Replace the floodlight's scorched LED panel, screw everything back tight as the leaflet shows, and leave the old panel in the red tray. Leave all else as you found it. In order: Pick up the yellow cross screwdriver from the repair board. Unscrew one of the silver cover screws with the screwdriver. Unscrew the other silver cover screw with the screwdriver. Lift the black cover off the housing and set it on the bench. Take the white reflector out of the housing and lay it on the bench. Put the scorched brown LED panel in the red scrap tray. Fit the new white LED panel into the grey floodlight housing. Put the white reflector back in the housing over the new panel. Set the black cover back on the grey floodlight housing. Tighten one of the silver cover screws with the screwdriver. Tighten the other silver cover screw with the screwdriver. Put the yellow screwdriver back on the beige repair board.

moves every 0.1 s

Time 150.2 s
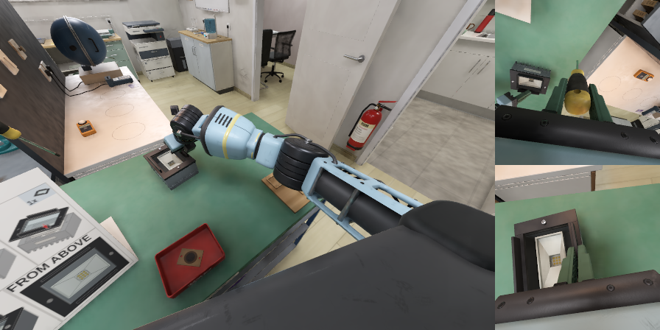C547 R435603372456580541569501572004e527563313 L359546327500594534417481552033e370518236 E482547

hold
hold
R501499499
R501495499
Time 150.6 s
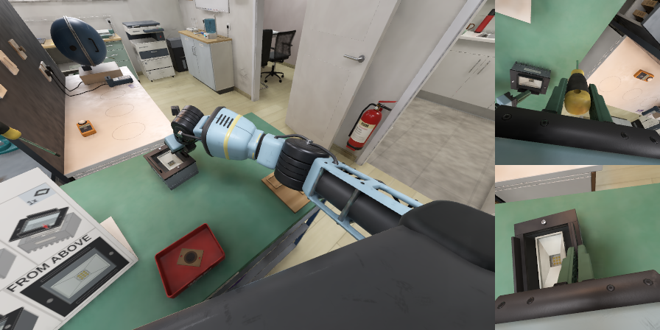C547 R435604371455579541569502572004e528564313 L359546327500594534417481552033e370518236 E482547

R501491500499500497500
R501489499499500497500
hold
R502495499498500500500
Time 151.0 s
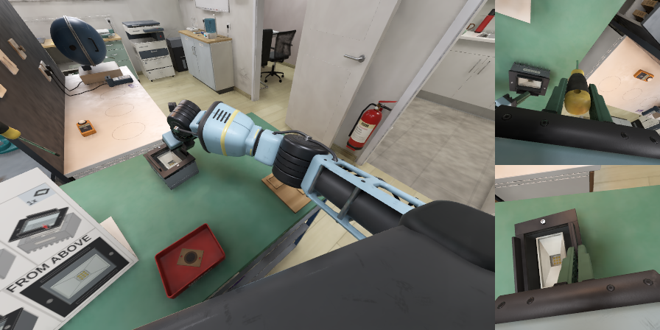C547 R436601371458581541569499572005e527561313 L359546327500594534417481552033e370518236 E482547

hold
R500500500
hold
hold
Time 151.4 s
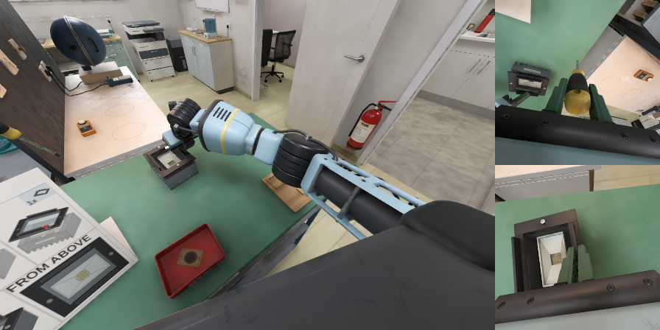C547 R436601371458582540569500572004e527561313 L359546327500594534417481552033e370518236 E482547

hold
R500502500
R500505500501500500500
R500505500
